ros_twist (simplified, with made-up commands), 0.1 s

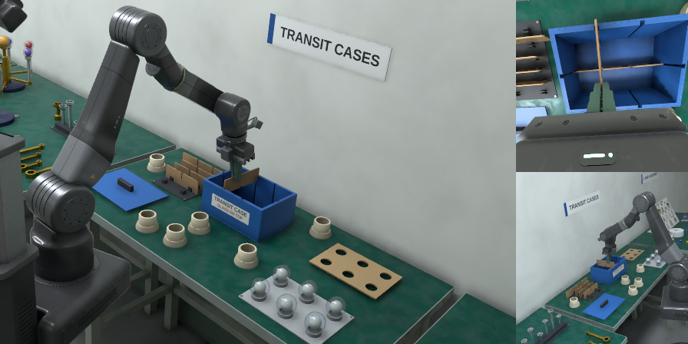R 554 -230 936, 18 -5 -98, -32 -95 -1, 2. Base. Camera -907 -827 1729, 84 31 -44, 39 -91 11

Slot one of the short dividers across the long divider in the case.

twist: {linear: {x: -0.002, y: 0.002, z: -0.114}, angular: {x: -0.04, y: -0.04, z: 0.00}}
gripper: {position: 0.000}
cmd_vel: {linear: {x: 0.000, y: 0.000}, angular: {z: 0.00}}
